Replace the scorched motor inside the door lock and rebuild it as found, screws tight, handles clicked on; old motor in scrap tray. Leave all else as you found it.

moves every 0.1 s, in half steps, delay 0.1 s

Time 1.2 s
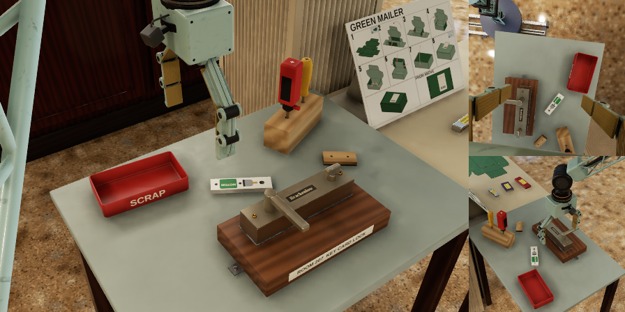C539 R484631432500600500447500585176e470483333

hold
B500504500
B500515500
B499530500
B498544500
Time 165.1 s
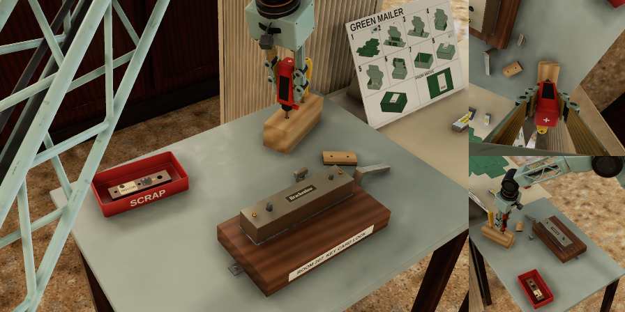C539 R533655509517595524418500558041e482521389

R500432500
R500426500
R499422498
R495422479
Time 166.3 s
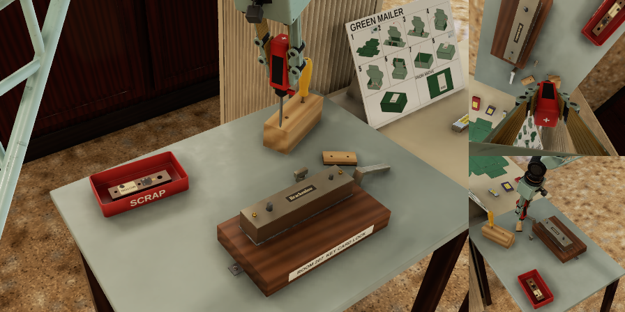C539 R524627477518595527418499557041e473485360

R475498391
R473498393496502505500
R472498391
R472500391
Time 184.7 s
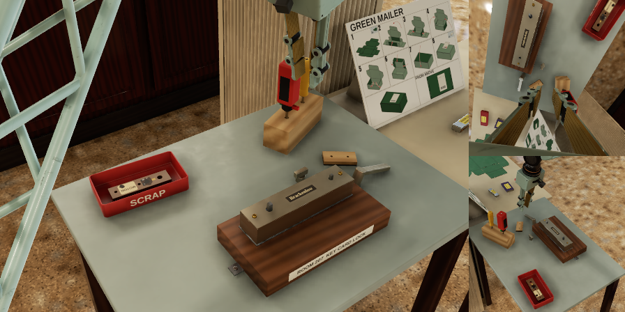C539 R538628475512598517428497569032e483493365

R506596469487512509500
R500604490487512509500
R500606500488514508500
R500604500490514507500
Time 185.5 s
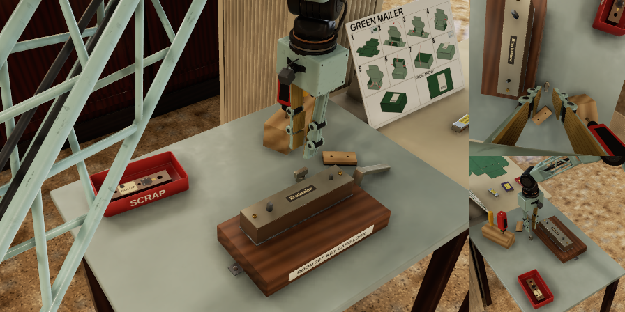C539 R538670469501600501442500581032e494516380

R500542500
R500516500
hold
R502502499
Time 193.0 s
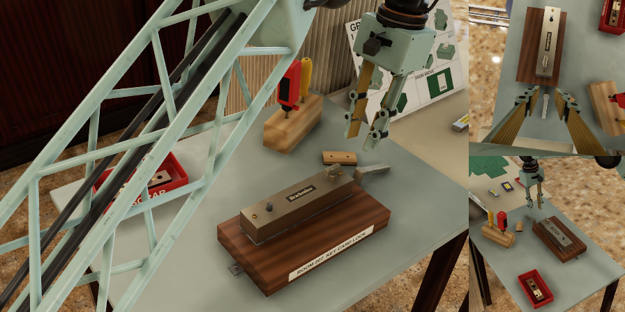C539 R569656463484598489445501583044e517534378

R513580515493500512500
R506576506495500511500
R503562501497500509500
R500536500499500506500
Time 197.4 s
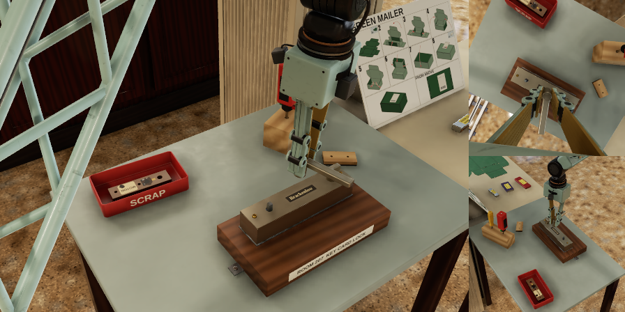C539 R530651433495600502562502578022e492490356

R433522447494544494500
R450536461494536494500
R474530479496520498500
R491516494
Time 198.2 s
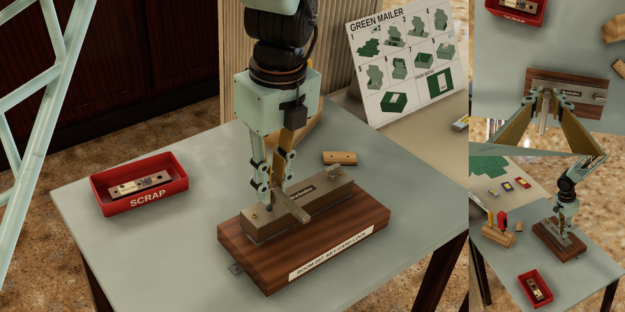C539 R517658423500600500583500556022e482483354

R500502500
R500506500
R500512500
R500516500
R500518500
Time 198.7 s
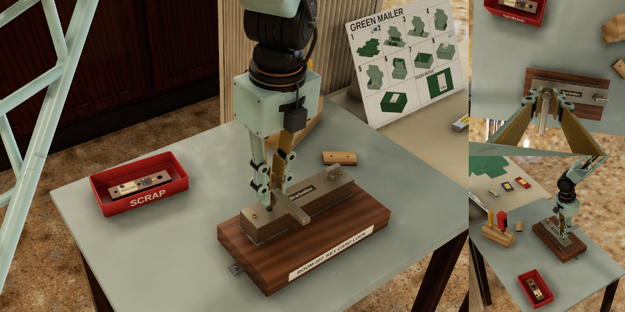C539 R517659423500600500583500556022e483484355

R500520500
R501522502
R501522502
R501522502
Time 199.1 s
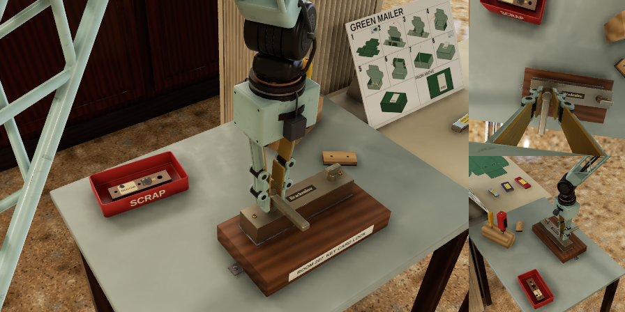C539 R517663423500600500583500556022e484486357

R501526502
R501528502
hold
hold
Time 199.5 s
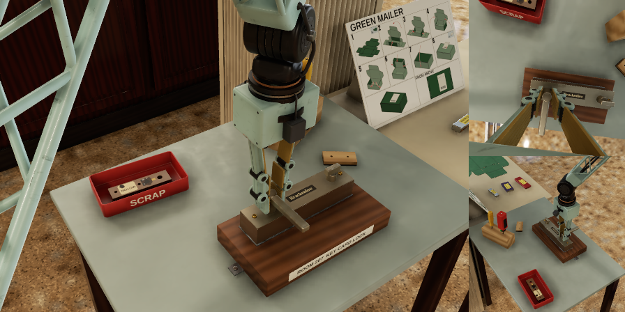C539 R517664423500600500583500556023e484487357

hold
R501508502
R501498502
R501496502
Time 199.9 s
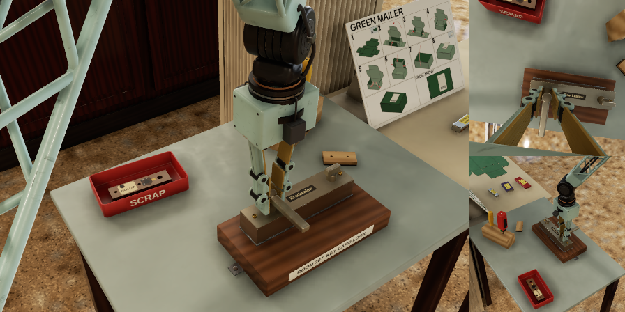C539 R517664423500600500583500556022e484487358

hold
hold
R501496502500500500538
hold
hold
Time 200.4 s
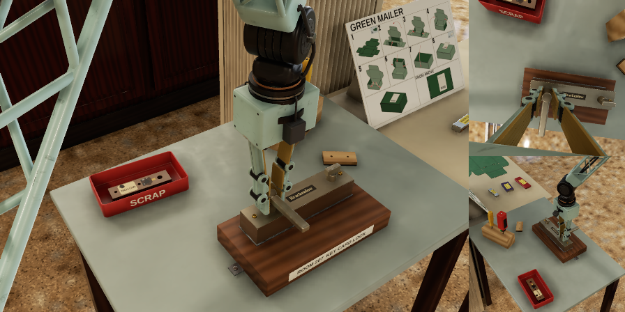C539 R517664423500600500583500556025e484487357

hold
hold
hold
R500488500
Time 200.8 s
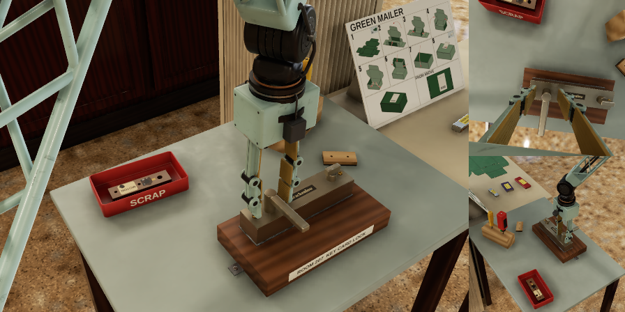C539 R517664423500600500583500556060e484487357

R500464500
R500436500
R500414500
R500404500
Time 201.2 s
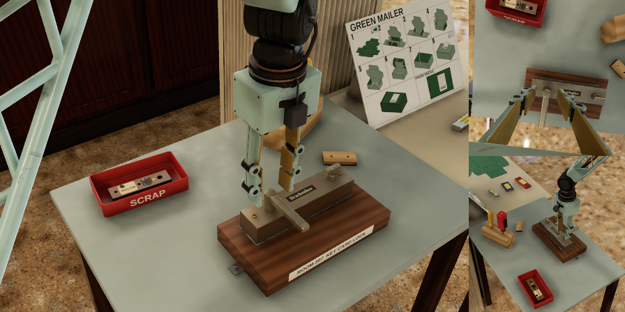C539 R517654423500600501583499556060e482483354

R499402498
R500418500
R500434500
R500460500
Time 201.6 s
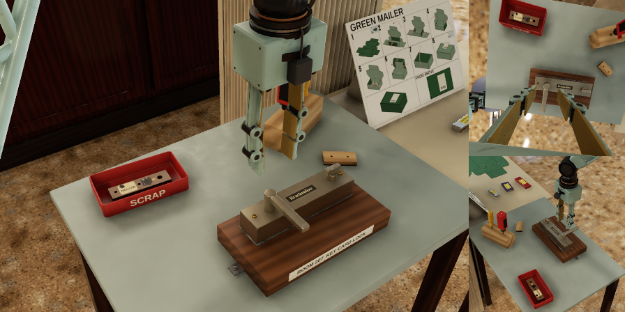C539 R517635423501600501583499556060e477473343

R500484500
hold
R500502500
hold
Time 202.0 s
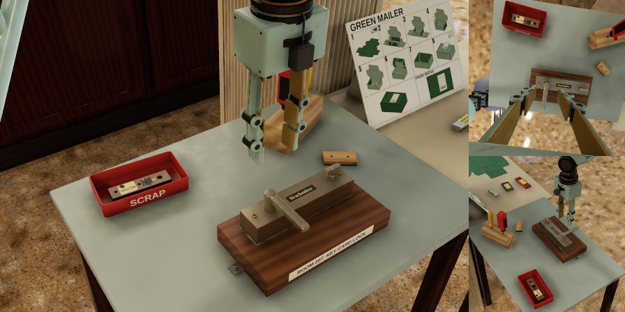C539 R517631423500600500583500556060e476472341

hold
hold
hold
hold
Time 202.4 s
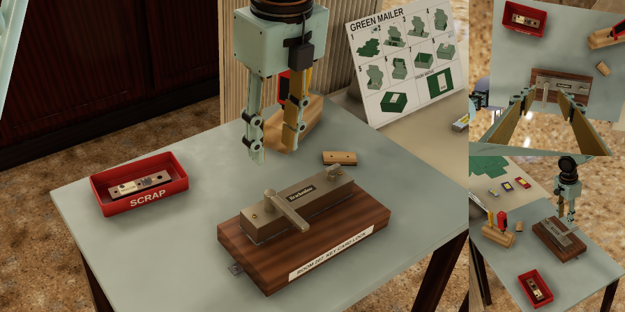C539 R517631423500600500583500556060e476472341

hold
hold
hold
hold
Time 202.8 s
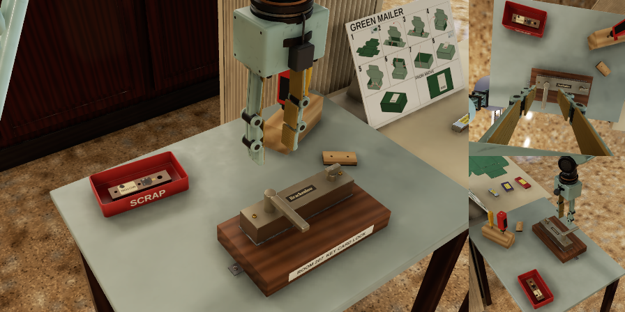C539 R517631423500600500583500556060e476472341

done
